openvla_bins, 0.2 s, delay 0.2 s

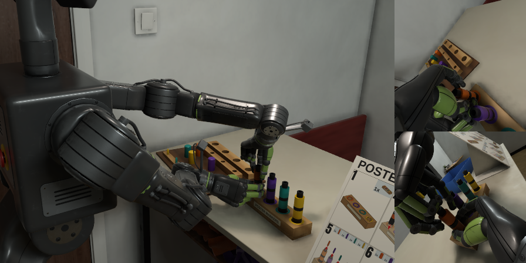R 173 160 1226, 79 8 61, 56 31 -77, 17, tips 15 30 124, 23 62 125, 8 62 125, -10 43 56, -22 42 51. L 181 116 1212, -2 93 36, 20 35 -91, 31, tips 15 -25 125, 24 -69 125, 7 -72 126, -10 -40 66, -21 -39 60. Base. Camera 1405, 2 -93 -36

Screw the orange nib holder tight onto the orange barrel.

128 128 128 128 128 128 5 128 128 128 128 128 128 128 128 128 128 128 128 128 128 128 126 128 127 128 128 128 54 128 123 128 127 132 128 128 133 128 128 128 128 128 128 128 128 128 128
